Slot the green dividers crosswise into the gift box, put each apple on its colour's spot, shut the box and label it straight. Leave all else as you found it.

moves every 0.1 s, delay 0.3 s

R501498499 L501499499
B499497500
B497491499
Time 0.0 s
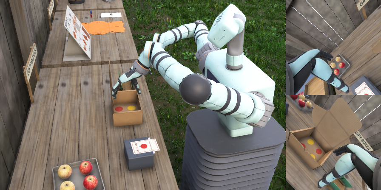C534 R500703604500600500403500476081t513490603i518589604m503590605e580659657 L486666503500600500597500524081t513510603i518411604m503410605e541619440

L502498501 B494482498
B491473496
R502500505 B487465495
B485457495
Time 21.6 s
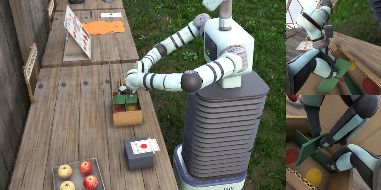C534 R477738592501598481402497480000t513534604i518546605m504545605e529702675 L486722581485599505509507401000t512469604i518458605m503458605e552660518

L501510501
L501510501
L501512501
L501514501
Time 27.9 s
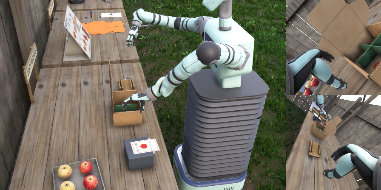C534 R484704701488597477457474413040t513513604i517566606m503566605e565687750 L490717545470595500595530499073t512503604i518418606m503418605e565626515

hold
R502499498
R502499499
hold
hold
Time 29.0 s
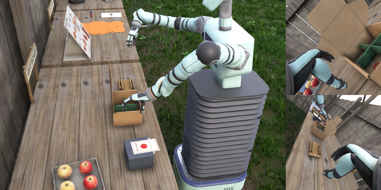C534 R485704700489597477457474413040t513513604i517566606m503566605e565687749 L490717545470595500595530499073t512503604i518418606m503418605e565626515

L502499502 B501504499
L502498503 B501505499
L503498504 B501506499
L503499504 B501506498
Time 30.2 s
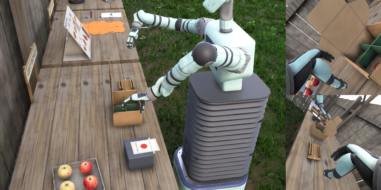C534 R485704694488597477456474414040t513513604i517566606m503566605e566687742 L490717545470595500595530500073t512503604i518418606m503418605e560625511

L503499508 B503511497
L504499509501499500500e494497508 B503512497
L504498509 B503512497
L504498509 B503513497
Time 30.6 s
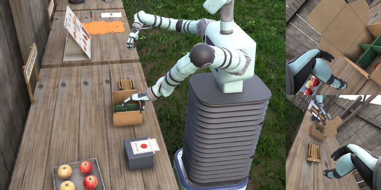C534 R485704690488597477455474414040t513513604i517566606m503566605e567687739 L490717545469595500595531500073t512503604i518418606m503418605e558626508

L504499509 B502513496
L504499510500499500500 B503514496
L505498510 B503514497
L504499510500499500500 B503514497
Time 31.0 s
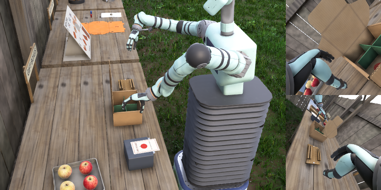C534 R486704686488597478454474415040t513513604i517566606m503566605e568687732 L490717545469595501595531500073t512503604i518418606m503418605e553625506

L504499511 B503514496
L504499511 B504515496
L505499511500499500500e493498512 B504516496
L505499511 B503516496
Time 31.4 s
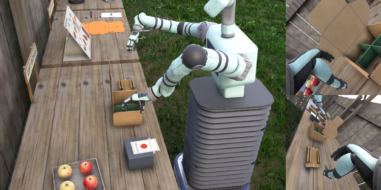C534 R486704681488597478453474415040t513513604i517566606m503566605e568687728 L490717545469595500595531500073t512503604i518418606m503418605e550625504

L504498511 B503516496
L505498511500499500500 B504516495
L505499512 B504516495
L504499512500499500500 B503516496
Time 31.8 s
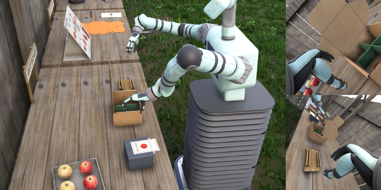C534 R486704675487597478452474416040t513513604i517566606m503566605e569687719 L490717545470595500595530500073t512503604i518418606m503418605e544624501

L504499512 B503516496
L505498512e495499513 B504516496
L505498512500499500500e495498513 B504517496
L504499512e495499512 B504517495
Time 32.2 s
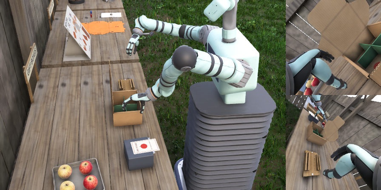C534 R486704670487597478451474417040t513513604i517566606m503566605e570687714 L490717545470595500595530500073t512503604i518418606m503418605e541624500

L505499512e495500513 B504517495
L505499512500499500500 B504517496
L505498512 B503516496
L505499512501499500500 B503516496
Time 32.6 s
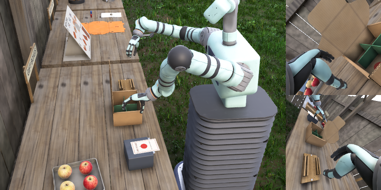C534 R486704664487597478450474417040t513513604i517566606m503566605e570687708 L490717545470595500595530500073t512503604i518418606m503418605e536624499

L505498513 B504517496
L504499511500499500500 B504517495
L504499511 B504516495
L505499512500499500500 B504516496
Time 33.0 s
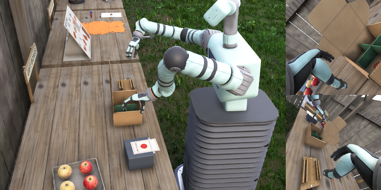C534 R486704658486597478449474418040t513513604i517566606m503566605e571687699 L491717545470595500595530500073t512503604i518418606m503418605e531624497

L505499512e498499516 B503516496
L504498511 B503515496
L505497511500499501500 B503515496
L505498511 B504515496
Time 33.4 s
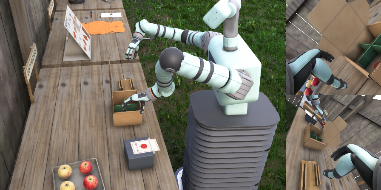C534 R486704652486597479448474419040t513513604i517566606m503566605e571687692 L490717545470595500595530500073t512503604i518418606m503418605e528624498

L504499510500499500500 B504515496
L503499510 B503515496
L504499510 B503514496
L505498510 B503514497
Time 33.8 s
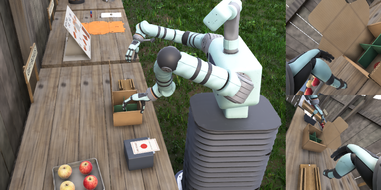C534 R486704648486597479447474419040t513513604i517566606m503566605e572687687 L491717545469595500595531500073t512503604i518418606m503418605e526624498

L504498510500499500500 B503513497
L504499509 B503513496
L503499508 B503513496
L503499508501499500500 B503512497
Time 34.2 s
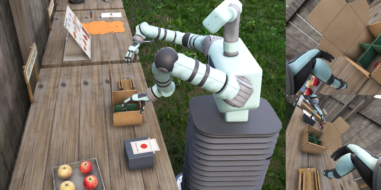C534 R486704643486597479446474420040t513513604i517566606m503566605e572687681 L491717544470595500595530500073t512503604i518418606m503418605e524625497

L504498507 B502511497
L504498508 B502511497
L504499508 B502511497
L503499507500499500500 B502510498
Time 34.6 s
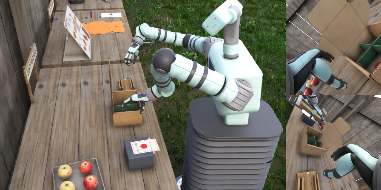C534 R485704638485597479445474420040t513513604i517566606m503566605e572687676 L490717544470595500595530500073t512503604i518418606m503418605e522625496

L503499506e502500511 B502509498
L503498506 B502509498
L503498506 B502509498
L503499505 B502508498
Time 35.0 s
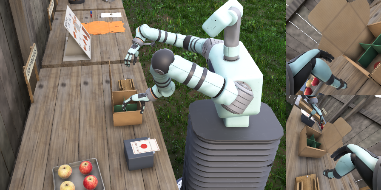C534 R485704635485597479444474421040t513513604i517566606m503566605e572687672 L491717544470595500595530500073t512503604i518418606m503418605e521626496

L502498504 B502507498
L502498504500499501500 B502506498
L503499504 B501506498
L503499503 B501505498
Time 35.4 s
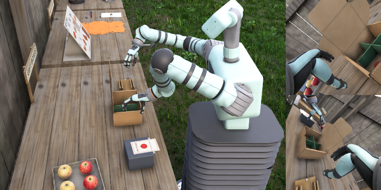C534 R485704631485597479444474421040t513513604i517566606m503566605e572687667 L490717544470595500595530500073t512503604i518418606m503418605e521625496

L502498502 B501504499
L501498502 B501504499
L501499501 B501503499
L502499501 B501503499
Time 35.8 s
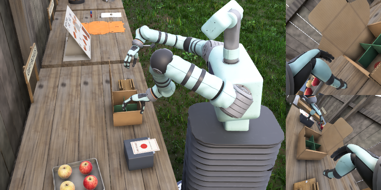C534 R485704630485597479443474422040t513513604i517566606m503566605e572687665 L491717544469595500595531500073t512503604i518418606m503418605e520626496

hold
hold
hold
hold
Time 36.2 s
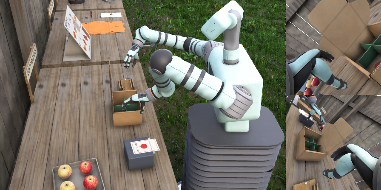C534 R485704629485597479443474422040t513513604i517566606m503566605e572687664 L490717544469595500595531500073t512503604i518418606m503418605e520626496

hold
hold
L498498485500501499500e491507476
L494498470501502498500e485514452
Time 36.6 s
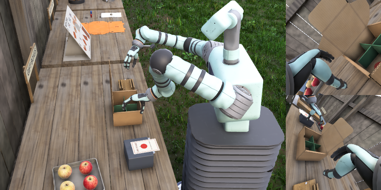C534 R485704629485597479443474422040t513513604i517566606m503566605e572687664 L490717544469595500595531500073t512503604i518418606m503418605e520626496

L489499458501503498500e487516437
L485500450501504498500e493518427
L481500449501503497500e503513433
L478501452501503497500
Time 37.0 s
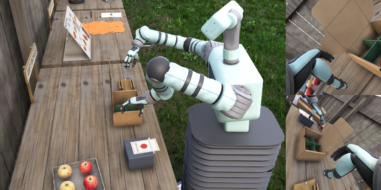C534 R485704629485597479443474422040t513513604i517566606m503566605e572687664 L488717536471596502596529498073t512503604i518418606m503418605e517629485

L476503454500503498500
L473503455500503498500e515503459
L471505456501503498500e514504468
L469505457501503498500e513504473
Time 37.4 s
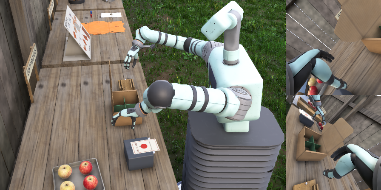C534 R485704629485597479443474422040t513513604i517566606m503566605e572687664 L479718514476597504597524493073t512503604i518418606m503418605e517634455

L468506458501502498500e509506481
L467507460501502498500e505507488
L465506461500503498500e502505494
L466507463500502498500e498507499
